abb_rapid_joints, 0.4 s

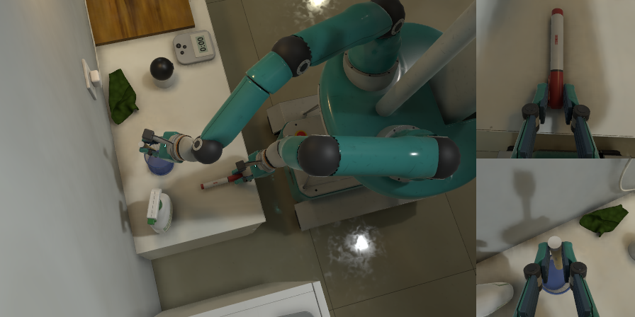R joints -23 74 53 105 -56 -93, 738 -45 211, 61 -39 -69, -45 -89 11, 15. L joints -15 69 121 36 -47 156, 494 56 21, 57 1 -82, 2 -100 0, 19. Torso joints 266. Camera 675 344 1422, -13 -24 -96, -96 25 7
T_ROB_R: MoveAbsJ [-23.1,74.1,52.5,105.2,-55.5,-92.5], vmax, fine, tool0;
T_ROB_R: g_MoveTo 15.0;
T_ROB_L: MoveAbsJ [-15.0,68.9,120.8,35.7,-47.4,156.2], vmax, fine, tool0;
T_ROB_L: g_MoveTo 19.3;
Set_torso [265.9];

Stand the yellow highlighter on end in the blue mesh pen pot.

T_ROB_R: MoveAbsJ [-21.1,78.9,56.5,97.7,-52.2,-82.1], vmax, fine, tool0;
T_ROB_R: g_MoveTo 0.2;
T_ROB_L: g_MoveTo 0.0;
